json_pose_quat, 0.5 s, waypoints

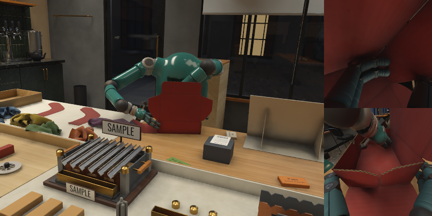R 496 -61 46, -18 91 -36, 98 19 0, 126, tips 0 -87 137, 12 91 135, -12 89 137. L 505 156 23, 32 76 -57, -58 63 51, 65, tips 0 98 132, 12 14 125, -12 17 124. Base. Camera 1936 220 530, -95 -18 -26, -19 98 4
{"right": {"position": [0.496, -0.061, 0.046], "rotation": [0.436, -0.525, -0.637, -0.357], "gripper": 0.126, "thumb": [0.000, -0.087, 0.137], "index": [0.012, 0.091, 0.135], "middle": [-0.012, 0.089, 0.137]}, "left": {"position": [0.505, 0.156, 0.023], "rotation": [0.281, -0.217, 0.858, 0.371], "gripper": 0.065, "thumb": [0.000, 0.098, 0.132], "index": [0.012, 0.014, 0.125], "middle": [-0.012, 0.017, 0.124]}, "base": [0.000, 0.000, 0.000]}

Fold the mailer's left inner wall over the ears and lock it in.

{"right": {"position": [0.497, -0.060, 0.045], "rotation": [0.437, -0.525, -0.638, -0.356], "thumb": [0.000, -0.086, 0.138], "index": [0.012, 0.089, 0.137], "middle": [-0.012, 0.085, 0.140]}, "left": {"position": [0.508, 0.155, 0.024], "rotation": [0.301, -0.228, 0.854, 0.357], "gripper": 0.045, "thumb": [0.000, 0.078, 0.144], "index": [0.012, 0.014, 0.124]}}
